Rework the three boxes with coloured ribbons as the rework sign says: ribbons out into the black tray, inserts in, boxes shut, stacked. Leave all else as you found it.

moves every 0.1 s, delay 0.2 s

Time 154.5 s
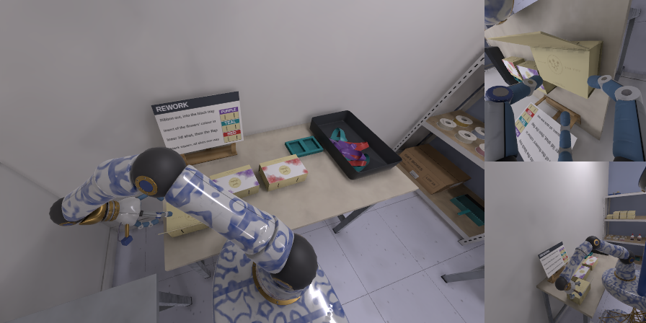C552 R428660320558575533420544540079t500452647i541524647m459524646e463574301

R507529505
R510517504
R511503504
R508490503
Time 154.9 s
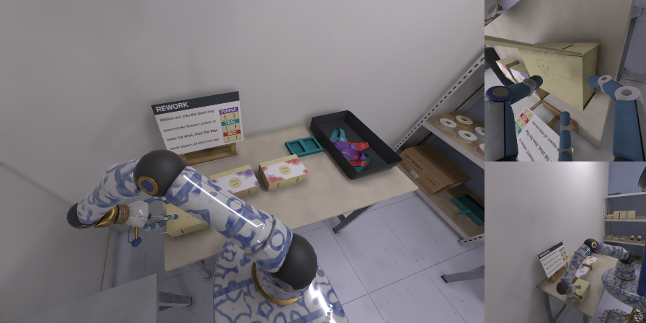C552 R431672322558575533420544540079t500452647i541524647m459524646e461579304

R503480503
R500472506
R500466512
R497464521
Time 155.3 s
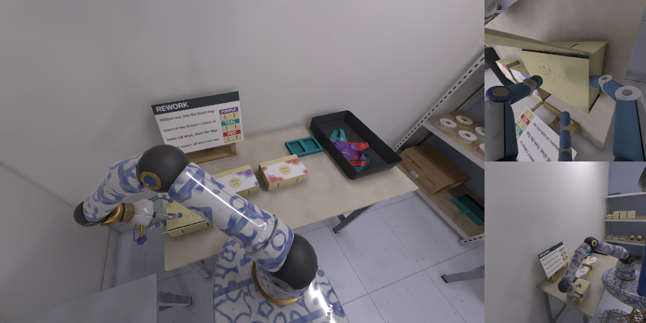C552 R434669323557575533420544540080t500452647i542524647m459524646e464575304

R494466529
R491474536
R489482540
R488493542501499500500
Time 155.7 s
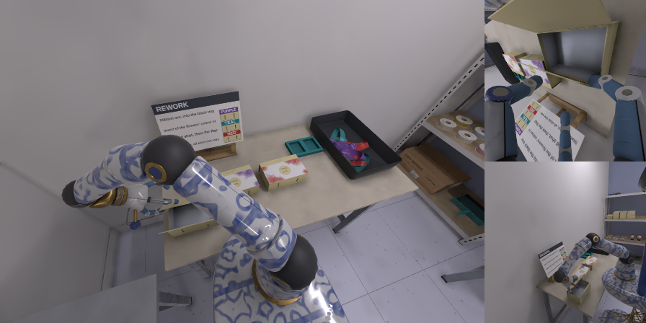C552 R432655331557575532420544540080t500452647i542524647m459524646e468570306

R488501541
R491506534
R493508525
R496505514
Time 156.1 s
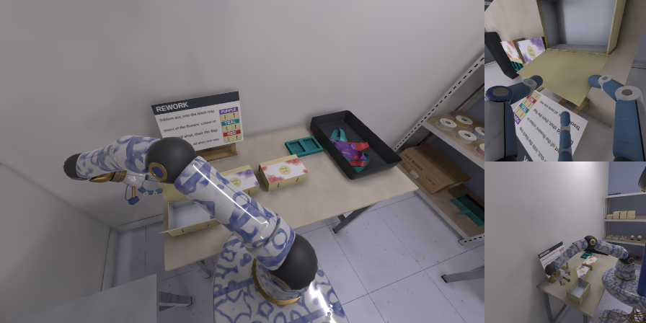C552 R428650349558575533420544540080t500452647i542524647m459524646e466577310

hold
hold
hold
hold
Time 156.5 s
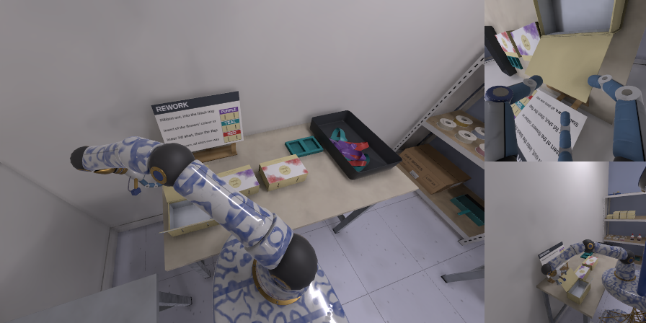C552 R426652356558575533420544540080t500452647i542524647m459524646e464582312

R494492488t500506500i495497500m505497500
R490481477t500511500i490495500m510494500
R496465475499501501500t500503500i496498500m504497500e503483491
R509457484498504502500t500511498i486492497m514492497e515473497
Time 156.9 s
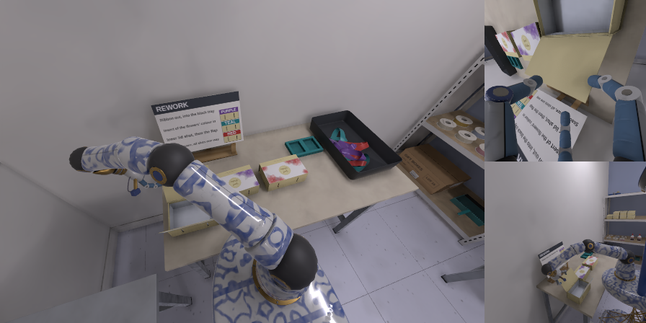C552 R425651354557575533420544540078t500453647i541523647m459524646e464582310

R531467503497508504500t500503500i497498500m502499500e530465509
R549483521495512506500t500505499i494497499m506497499
R558493530495514507500t500512497i486492496m514492496
R560498532495515507500t500500501i501501501m499501501
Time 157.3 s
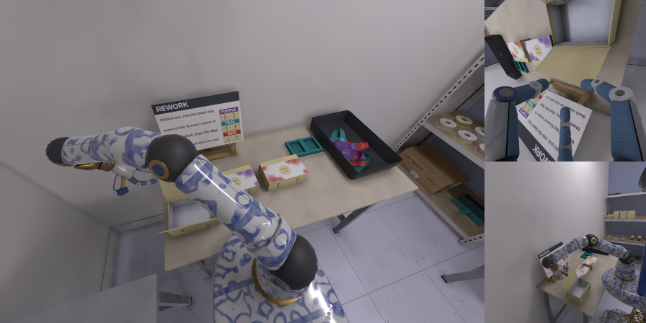C551 R429637348556577529420542543053t500464646i530517645m471517645e470571310

R559500531496515508500
R559501531496514508500
R559502531497514509500
R558503531498515509500
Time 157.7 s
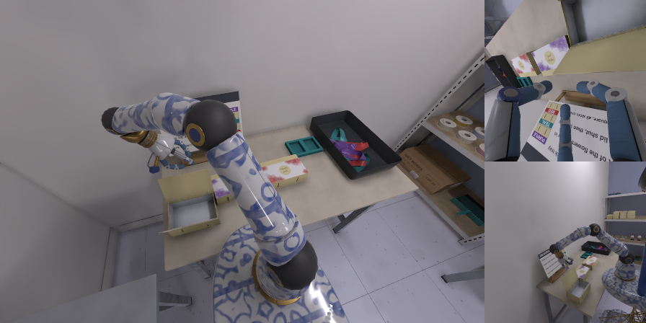C552 R454636360551585512426537557048t500466646i527516646m473516646e490558317

R558504531499515509500m499500500
R559506530500514508500
R559507530500514508500e535496508
R558508530501514509500e535500509
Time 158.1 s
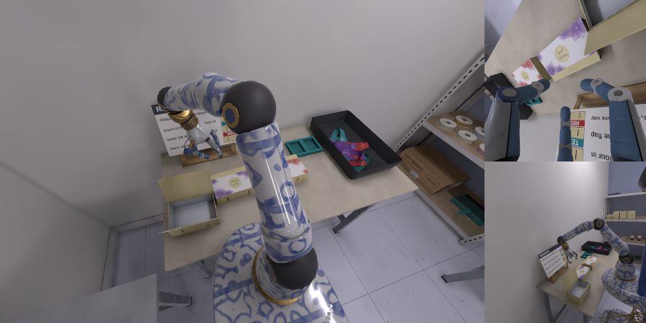C552 R479637373540591499436530571056t500464647i531518647m469518647e507551320

R558509531502515509500e532502509
R558509530503515508500
R558510530503515508500
R558512529503514508500
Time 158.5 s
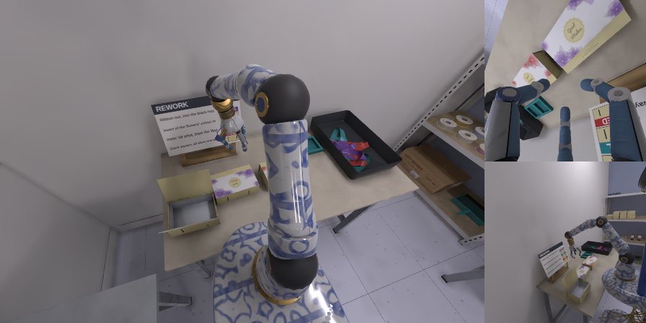C552 R504641386527596492449521583056t500464647i531518647m469518647e522551323

R558513529504514508500
R557514529505515507500
R557515529506515506500
R557516529506515506500
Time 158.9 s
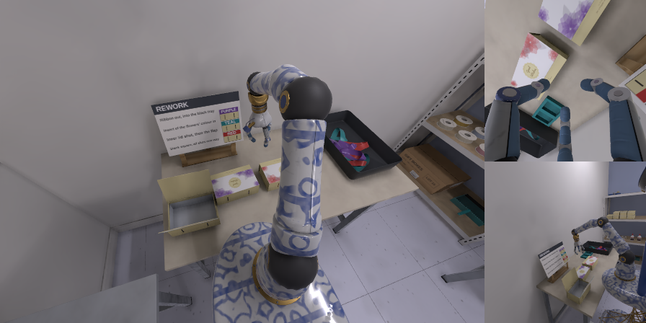C552 R529646398514599492466512593056t500464647i531518647m469518647e534555329

R558516529507515506500
R557517528507515506500
R556519528507516505500
R555520528507516504500
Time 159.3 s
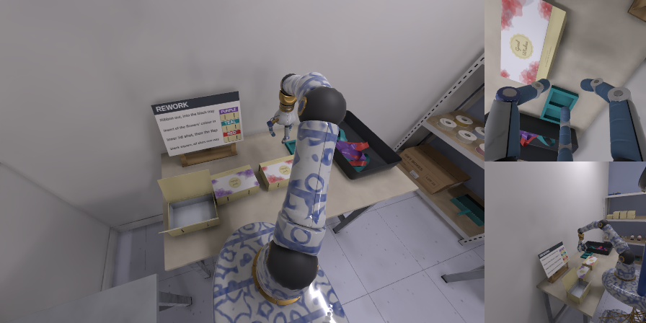C552 R553653411503600498488502599056t500464647i531518647m469518647e547564335

R554522527508515504500
R550522525508514503500
R539518520506511502500
R526514514504507501500
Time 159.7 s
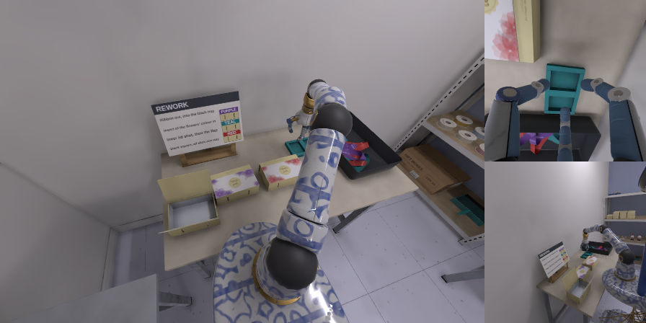C552 R577662422496600508511493599056t500464647i531518647m469518647e559579341

R512507507503504500500
R503502502
hold
hold
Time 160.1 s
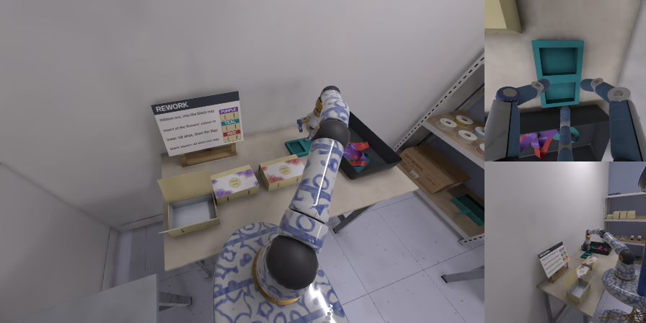C552 R589668428495599514523487597056t500464647i531518647m469518647e564592344

hold
R500511501
R500523500
R500532500
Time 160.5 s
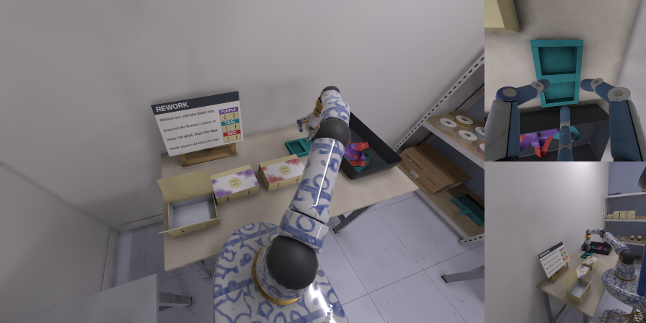C552 R589668429496599515523486596056t500464647i531518647m469518647e564591344

R501535499
R501533500
R500528500
R499521499
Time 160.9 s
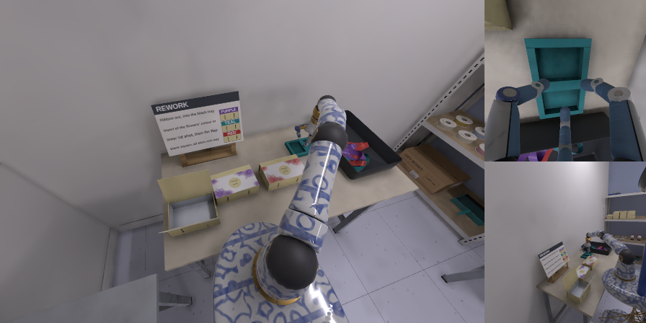C552 R590680429496599515523487596056t500464647i531518647m469518647e565597346

R500515500
R500508500
hold
hold
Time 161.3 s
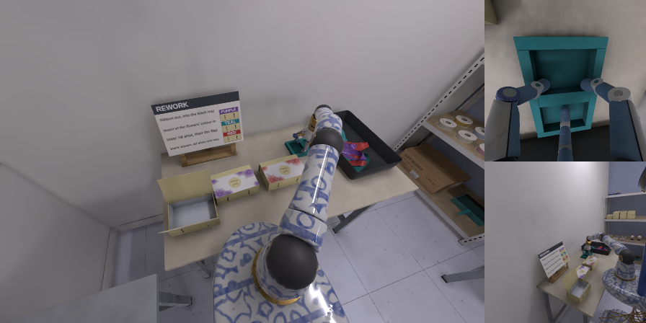C552 R590690428496599515523487596056t500464647i531518647m469518647e566603347

hold
Rt500506500i495497500m505497500
Rt500512500i490494500m510494500
Rt500512500i490494500m510494500
Rt500506498i492495497m507496497
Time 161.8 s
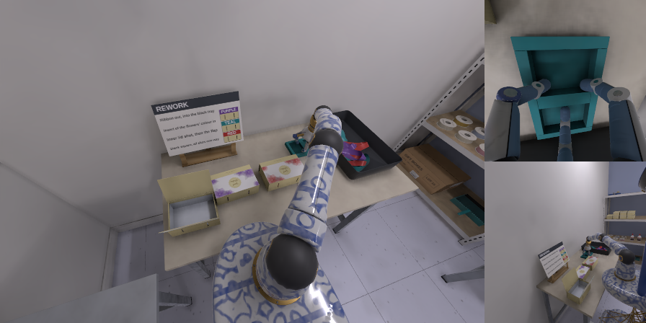C552 R590690428496599514523487596051t500467647i529517647m471517647e566603347

Rt500510495i486491493m515492493
R500500500
R500494500i490496496
R500483500t500508497i490498496m514490493
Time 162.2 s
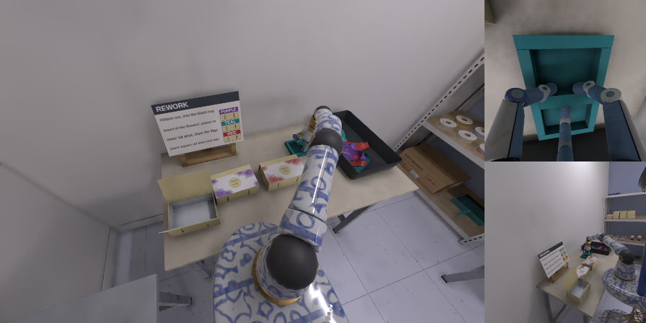C552 R590691428496599515523487596029t500478645i519509644m479512645e566603347

R500473500i490499496m515490492
R500467500t500510497i487498496m517488492
R500468500i487499496
R500474500e503490496
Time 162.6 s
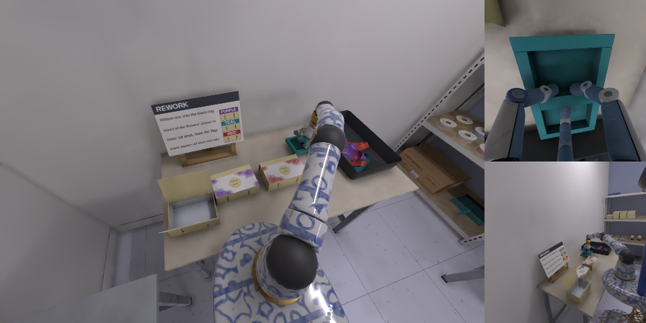C552 R590683428496599515523486596026t500480644i517507643m479512645e565599346

R500483500t500508497i489500496m516489492e503494497
R501492499t500506497i491501497m514490493
Rt500504498i493503498m512491494
R500500500t500503499i494504499m511491495
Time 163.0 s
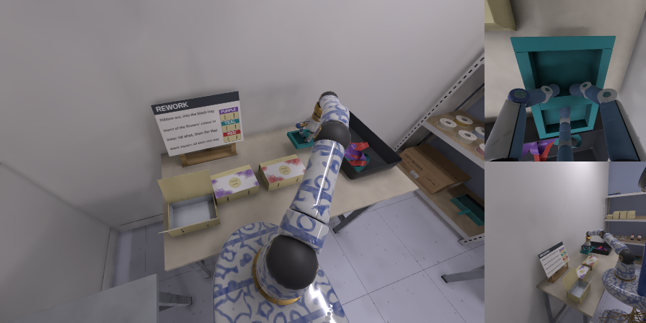C552 R590673428496599515523486596025t500481644i516508644m478512646e566594344

Ri495498498m512494496
hold
hold
R486494494499499500500t500503499i495500498m510494496
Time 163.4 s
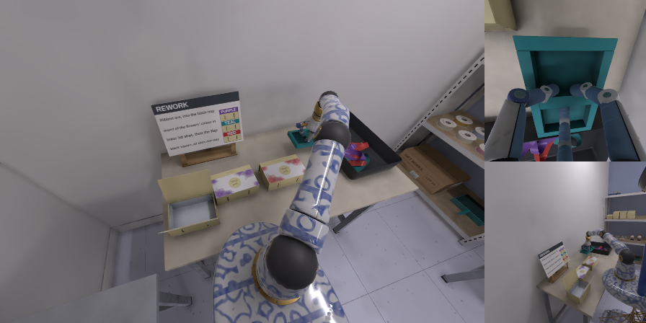C552 R590673428496599515523486596026t500480645i516508644m477512646e566594344

R471488487
R457482481498500500500t500502499i496501499m508495497
R450480477497501499500i496502499
R445479475496500499500
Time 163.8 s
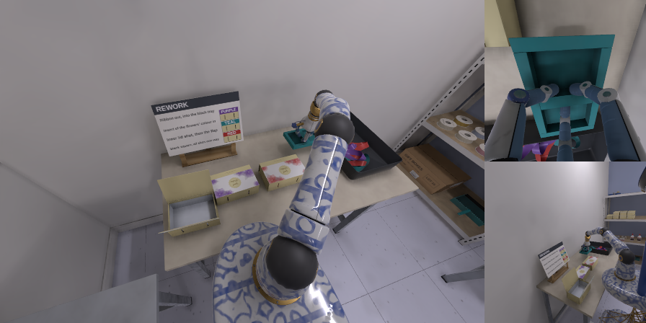C552 R582670425496599514522487597027t500480645i517507644m478512646e564586342

R443478474497500499500m508495497
R443478474497500499500
R443479473497500499500
R443480474497500499500
